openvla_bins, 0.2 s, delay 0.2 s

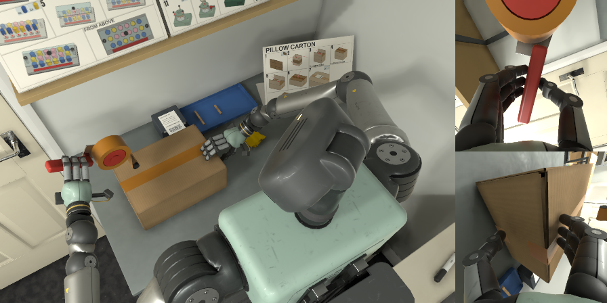R -49 16 1359, -72 61 33, -55 -21 -81, 90, tips 0 -54 145, 23 54 146, 0 54 147, -23 54 147. L -452 38 1034, -35 -75 56, -41 66 63, 17, tips 0 18 144, 23 -13 144, 0 -16 146, -23 -18 147. Camera 1258, 1 -56 -83

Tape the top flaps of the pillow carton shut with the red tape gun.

134 138 121 128 128 128 176 128 128 128 128 128 128 128 128 128 128 128 128 122 131 127 128 129 126 3 128 128 128 128 127 129 128 128 128 128 128 128
